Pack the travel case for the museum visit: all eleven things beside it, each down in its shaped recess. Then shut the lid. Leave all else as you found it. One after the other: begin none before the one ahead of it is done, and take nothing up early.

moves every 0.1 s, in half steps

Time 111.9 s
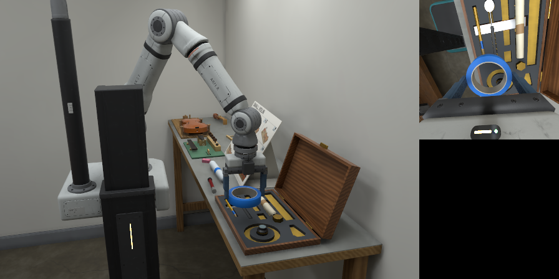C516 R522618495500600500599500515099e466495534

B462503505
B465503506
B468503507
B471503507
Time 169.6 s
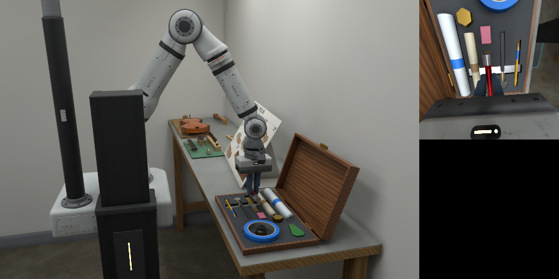C516 R532631528499600500402499479012e481496532

R498524500
hold
hold
hold
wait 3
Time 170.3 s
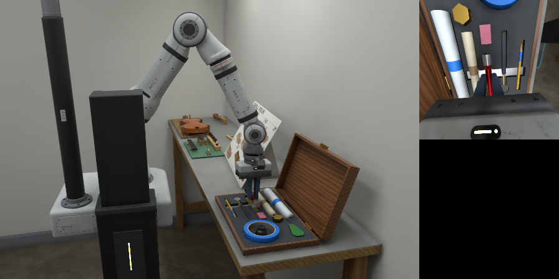C516 R532635528500600500402500478012e483498532

R502510502
R501522504
R501524504
R500518502
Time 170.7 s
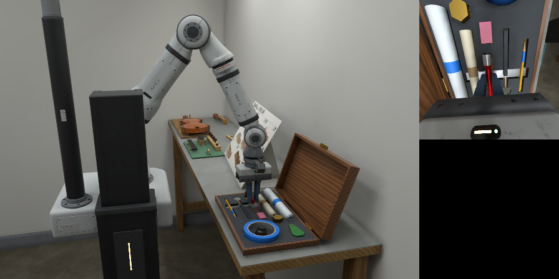C516 R532638528500600500402500478012e486500532

R500514500
R500512500
R500508500
hold
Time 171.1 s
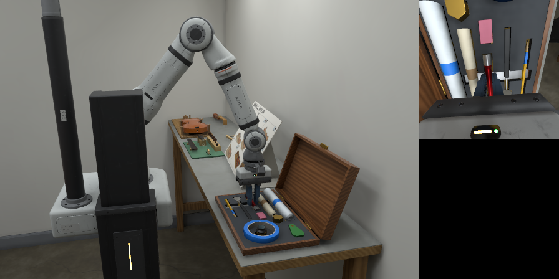C516 R532641529500600500402500478012e488501532

hold
R498502500500500500510
R498502500500500500506
hold
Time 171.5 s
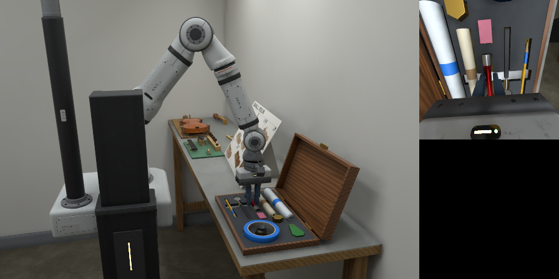C516 R532641528500600500402500479021e488501532

hold
hold
hold
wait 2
R502472500500498500500
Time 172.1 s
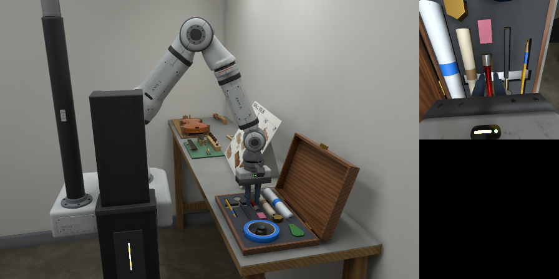C516 R532641528500600500402500478018e488501532

R502442500498494500500
R503414496498490500500
R507404493500486500540
R512418490498476498540
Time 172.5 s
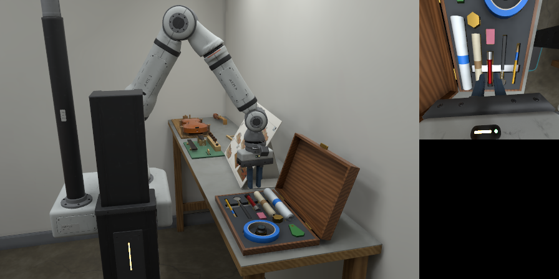C516 R533622527501600499405501469020e476493533

R515442489498468498540
R517454487498464498540
R517456485496462497500
R517456485496462497500
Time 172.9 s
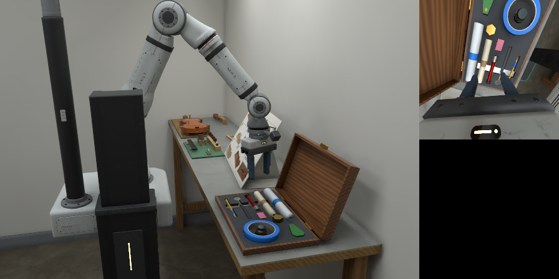C516 R537612524503600498417502445056e469490533

R519456486497464495500
R522458484497464495500
R520458484496462497500
R522458484498462498500
